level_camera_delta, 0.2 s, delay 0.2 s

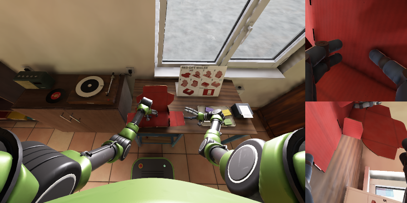R 283 860 415, -92 20 33, -19 -98 7, 126, tips 0 -75 146, 12 74 147, -12 74 147. L 3 914 422, 49 87 7, -86 50 -10, 40, tips 0 28 145, 12 -28 147, -12 -28 147. Base. Head 0 58. Camera 946, 0 85 53, 100 0 0

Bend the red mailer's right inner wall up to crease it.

R491503500499500499499t500501500i500500500m500500500 L497513495499500499530t500531501i500500500m500500500 B500500500
